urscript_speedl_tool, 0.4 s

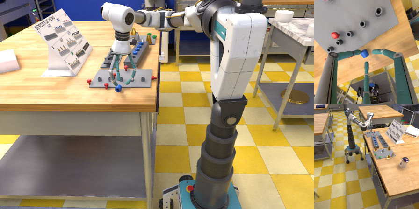R -176 487 911, -14 99 1, 42 7 -90, 42, tips 0 -28 200, 24 14 199, -24 14 199. Base. Camera 1438, -1 56 83, 100 2 0

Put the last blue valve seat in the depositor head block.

speedl(in_tool([0.000, 0.000, 0.072, 0.00, 0.00, 0.00]), a=5)
rq_move(194)
set_thumb([0.000, 0.000, 0.000])
set_index([0.000, 0.000, 0.000])
set_middle([0.000, 0.000, 0.000])
set_base([0.000, 0.000, 0.000])
